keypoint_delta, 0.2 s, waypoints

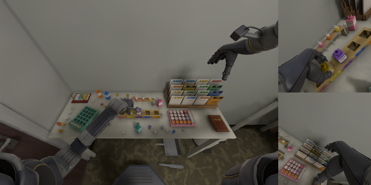R 342 260 373, 0 100 0, 0 0 100, 96, tips 15 -12 123, 21 106 124, 4 106 125, -13 107 122, -28 104 102. L -67 629 392, 2 100 0, -23 0 -97, 25, tips 20 -26 124, 24 -68 125, 6 -64 124, -10 -43 56, -22 -42 51. Base. Head 0 48. Camera 695, 0 74 67, 100 0 0

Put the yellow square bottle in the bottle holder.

R500500501500500499500500499 L502503499500500513494500487t500495498i499502499m500502499r500500500l500500500 B500500500 E500500
